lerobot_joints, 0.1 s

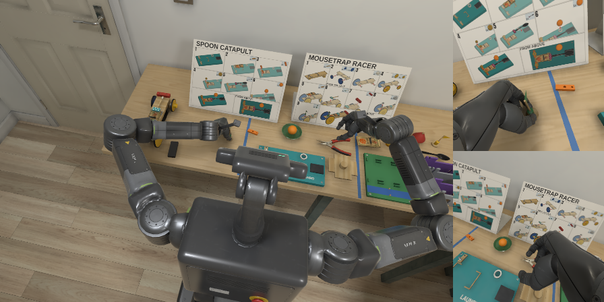R joints 74 67 -45 107 83 -73 44, 517 -279 208, 0 41 -91, 100 0 0, 19, tips 15 23 124, 15 71 126, 6 43 74, -10 41 66, -22 40 59. L joints 98 44 -110 108 43 -52 108, 557 126 23, 9 -36 -93, -97 -25 0, 2, tips 15 -35 124, 16 -60 125, 7 -44 73, -10 -40 65, -21 -39 58. Torso joints 217. Base. Camera -185 18 1023, 55 9 -83, 19 -98 2
{"right_j1.pos": 73.9, "right_j2.pos": 66.7, "right_j3.pos": -44.6, "right_j4.pos": 107.2, "right_j5.pos": 82.6, "right_j6.pos": -72.9, "right_j7.pos": 44.2, "right_grip.pos": 20, "right_thumb_x.pos": 14.8, "right_thumb_y.pos": 23.1, "right_thumb_z.pos": 124.1, "right_index_x.pos": 15.1, "right_index_y.pos": 70.8, "right_index_z.pos": 125.5, "right_middle_x.pos": 6.5, "right_middle_y.pos": 43.2, "right_middle_z.pos": 74.0, "right_ring_x.pos": -9.9, "right_ring_y.pos": 40.8, "right_ring_z.pos": 66.1, "right_little_x.pos": -21.5, "right_little_y.pos": 39.5, "right_little_z.pos": 59.1, "left_j1.pos": 98.4, "left_j2.pos": 43.8, "left_j3.pos": -109.6, "left_j4.pos": 108.1, "left_j5.pos": 42.8, "left_j6.pos": -52.1, "left_j7.pos": 107.9, "left_grip.pos": 2, "left_thumb_x.pos": 15.5, "left_thumb_y.pos": -35.3, "left_thumb_z.pos": 123.9, "left_index_x.pos": 15.7, "left_index_y.pos": -59.9, "left_index_z.pos": 124.7, "left_middle_x.pos": 6.7, "left_middle_y.pos": -44.1, "left_middle_z.pos": 72.9, "left_ring_x.pos": -10.0, "left_ring_y.pos": -40.2, "left_ring_z.pos": 64.6, "left_little_x.pos": -21.0, "left_little_y.pos": -39.2, "left_little_z.pos": 58.2, "t1.pos": 217.4, "forward.pos": 0.0, "left.pos": 0.0, "turn_left.pos": 0.0}

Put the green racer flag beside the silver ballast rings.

{"right_j1.pos": 73.9, "right_j2.pos": 66.7, "right_j3.pos": -44.6, "right_j4.pos": 107.2, "right_j5.pos": 82.6, "right_j6.pos": -72.9, "right_j7.pos": 44.2, "right_grip.pos": 20, "right_thumb_x.pos": 14.9, "right_thumb_y.pos": 22.9, "right_thumb_z.pos": 124.1, "right_index_x.pos": 15.0, "right_index_y.pos": 70.6, "right_index_z.pos": 125.6, "right_middle_x.pos": 6.4, "right_middle_y.pos": 43.0, "right_middle_z.pos": 73.5, "right_ring_x.pos": -9.9, "right_ring_y.pos": 40.8, "right_ring_z.pos": 66.3, "right_little_x.pos": -21.3, "right_little_y.pos": 39.5, "right_little_z.pos": 58.4, "left_j1.pos": 98.7, "left_j2.pos": 43.9, "left_j3.pos": -109.5, "left_j4.pos": 108.2, "left_j5.pos": 43.1, "left_j6.pos": -52.3, "left_j7.pos": 107.7, "left_grip.pos": 0, "left_thumb_x.pos": 16.3, "left_thumb_y.pos": -45.0, "left_thumb_z.pos": 120.4, "left_index_x.pos": 17.4, "left_index_y.pos": -50.9, "left_index_z.pos": 121.3, "left_middle_x.pos": 6.7, "left_middle_y.pos": -44.1, "left_middle_z.pos": 70.1, "left_ring_x.pos": -10.0, "left_ring_y.pos": -40.2, "left_ring_z.pos": 61.7, "left_little_x.pos": -20.3, "left_little_y.pos": -39.2, "left_little_z.pos": 55.8, "t1.pos": 217.4, "forward.pos": -0.1, "left.pos": -0.1, "turn_left.pos": 0.0}
